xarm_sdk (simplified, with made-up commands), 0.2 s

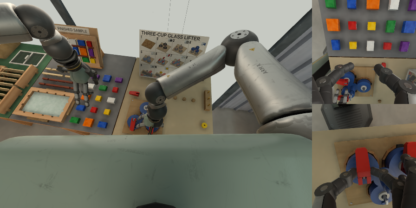R 288 22 77, 1 11 -99, 18 98 11, 20, tips 0 -21 144, 23 77 145, 0 17 145, -23 78 145. L 447 311 223, 0 0 -100, 97 -22 1, 39, tips 0 29 145, 23 -102 129, 0 -27 146, -23 -102 129. Base. Camera 116 2 721, 42 -1 -91, -1 -100 0
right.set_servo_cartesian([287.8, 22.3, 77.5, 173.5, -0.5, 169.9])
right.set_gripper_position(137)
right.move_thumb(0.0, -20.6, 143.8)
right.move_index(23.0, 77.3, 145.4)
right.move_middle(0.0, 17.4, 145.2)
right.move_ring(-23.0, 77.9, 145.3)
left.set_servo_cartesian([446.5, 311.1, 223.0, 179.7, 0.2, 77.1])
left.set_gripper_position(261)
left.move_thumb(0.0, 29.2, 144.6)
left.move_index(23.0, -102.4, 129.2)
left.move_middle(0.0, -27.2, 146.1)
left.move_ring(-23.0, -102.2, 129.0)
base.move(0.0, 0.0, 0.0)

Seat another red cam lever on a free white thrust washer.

right.set_servo_cartesian([288.8, 22.2, 71.9, 173.5, -0.5, 169.9])
right.set_gripper_position(36)
right.move_thumb(0.0, -6.8, 138.7)
right.move_index(23.0, 77.3, 145.5)
right.move_middle(0.0, -3.5, 136.3)
right.move_ring(-23.0, 77.8, 145.4)
left.set_servo_cartesian([446.5, 311.2, 222.9, 179.7, 0.1, 77.1])
left.set_gripper_position(263)
left.move_thumb(0.0, 29.7, 144.6)
left.move_index(23.0, -102.2, 129.7)
left.move_middle(0.0, -28.2, 146.0)
left.move_ring(-23.0, -102.3, 128.9)
base.move(-0.2, -0.1, 0.0)
